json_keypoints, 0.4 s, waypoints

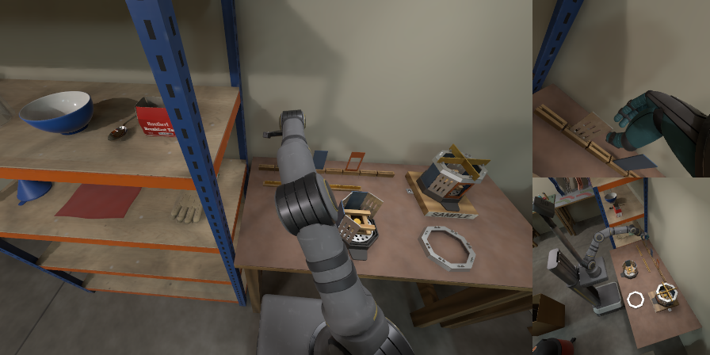R 664 137 155, 8 -2 -100, 99 -9 8, 20, tips 13 23 105, 17 56 105, 4 56 105. Base. Camera 19 166 668, 68 6 -73, 9 -100 0
{"arm": {"points": [654.2, 139.5, 274.4, 644.3, 138.6, 153.2, 683.6, 135.2, 156.5], "thumb": [12.9, 23.3, 104.6], "index": [17.5, 55.6, 105.1], "middle": [3.9, 55.5, 105.5]}, "base": [0.0, 0.0, 0.000]}

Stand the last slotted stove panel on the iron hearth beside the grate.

{"arm": {"points": [673.1, 151.0, 258.6, 663.9, 150.2, 137.3, 703.8, 150.6, 140.9], "thumb": [12.6, 22.6, 104.6], "middle": [3.9, 55.6, 105.4]}, "base": [0.0, 0.1, 0.000]}
